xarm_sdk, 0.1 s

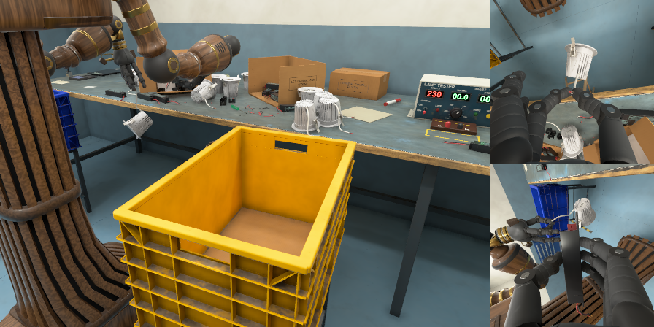R 485 -77 939, -19 84 -51, 4 -51 -86, 20, tips 0 -20 144, 23 18 146, 0 18 146, -23 18 146. L 449 175 893, 9 -13 -99, 33 94 -9, 0, tips 0 8 144, 23 -78 145, 0 -7 147, -23 -80 145. Camera -514 -957 1172, 78 47 -42, 51 -86 0
right.set_servo_cartesian([484.8, -77.2, 939.0, -120.9, 3.6, 10.9])
right.set_gripper_position(133)
right.move_thumb(0.0, -19.7, 144.2)
right.move_index(23.0, 17.6, 146.5)
right.move_middle(0.0, 17.7, 146.5)
right.move_ring(-23.0, 17.9, 146.0)
left.set_servo_cartesian([448.7, 175.1, 893.2, -174.6, 7.3, 161.4])
left.set_gripper_position(0)
left.move_thumb(0.0, 8.0, 144.2)
left.move_index(23.0, -78.5, 145.2)
left.move_middle(0.0, -7.1, 146.7)
left.move_ring(-23.0, -79.8, 144.6)

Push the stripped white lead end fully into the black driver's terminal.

right.set_servo_cartesian([457.2, -69.9, 936.3, -116.9, 13.2, 9.0])
right.set_gripper_position(31)
right.move_thumb(0.0, 8.7, 131.0)
right.move_index(23.0, -0.1, 139.5)
right.move_middle(0.0, -1.0, 138.7)
right.move_ring(-23.0, 1.2, 139.3)
left.set_servo_cartesian([438.3, 158.8, 847.9, -169.5, -1.8, 169.1])
left.move_thumb(0.0, -21.4, 125.2)
left.move_index(23.0, -78.4, 145.3)
left.move_middle(0.0, 36.5, 112.7)
left.move_ring(-23.0, -79.6, 144.7)
